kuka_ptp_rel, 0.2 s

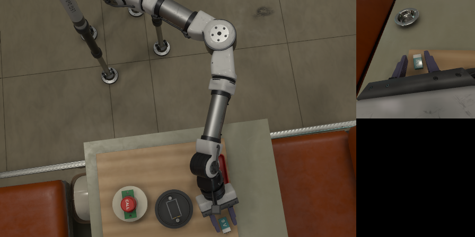R joints -35 97 96 78 124 45 -55, 1023 -66 920, 81 -10 -58, -13 -99 0, 44. Torso joints 554. Camera 861 -134 2121, -15 8 -98, 49 87 0

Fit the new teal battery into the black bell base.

PTP_REL {A1 0.09, A2 -0.14, A3 0.00, A4 -0.41, A5 -0.43, A6 -0.61, A7 0.94}
